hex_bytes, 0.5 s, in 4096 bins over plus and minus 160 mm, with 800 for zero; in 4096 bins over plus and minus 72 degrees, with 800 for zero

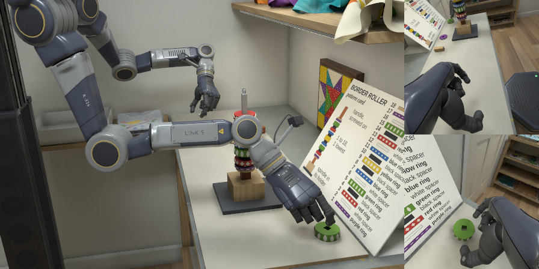R 224 487 765, 43 88 18, 38 0 -92, 40, tips 15 9 116, 15 84 117, 6 43 74, -10 40 66, -21 39 59. L -42 441 1376, -38 90 -21, -44 2 90, 40, tips 15 -9 116, 15 -84 116, 7 -43 74, -10 -40 66, -21 -39 59. Base. Camera 544, -2 35 94, 100 5 0

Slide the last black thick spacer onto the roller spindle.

8027FC7FF8008008009498008008008008008008008008008008008008008008006C2DC09587708448E3962800800800800800800800800800800800800800800800800800800
